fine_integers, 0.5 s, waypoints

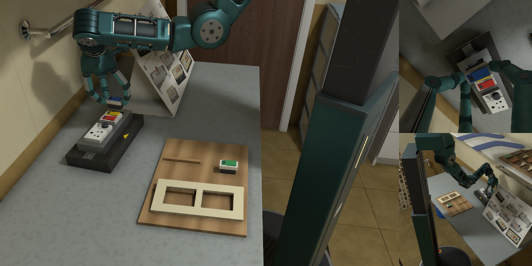R 441 294 105, 3 -8 -100, -84 54 -7, 30, tips 0 -9 152, 45 26 153, -8 4 153. Base. Camera -264 747 572, 51 -63 -59, -77 -64 2
44083,29386,10548,14870,-27499,1268,2993,0,-869,15161,4516,2608,15294,-775,448,15264,0,0,0

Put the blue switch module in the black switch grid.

43907,29428,9173,14729,-27510,894,1519,0,-418,14953,2714,1564,14998,-314,170,15038,5,-1,0
